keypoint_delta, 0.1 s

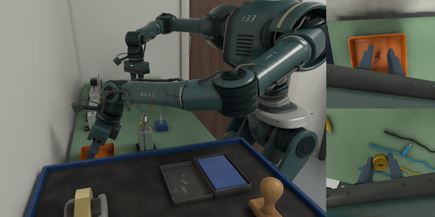R -119 326 1056, -1 100 1, -74 -1 68, 31. L -216 389 643, -44 90 4, 6 -2 100, 30. Base. Camera 424, -1 37 93, 100 3 0

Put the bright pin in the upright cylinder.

R500500500478499521523500479 L499483503506502499506502499 B500500500
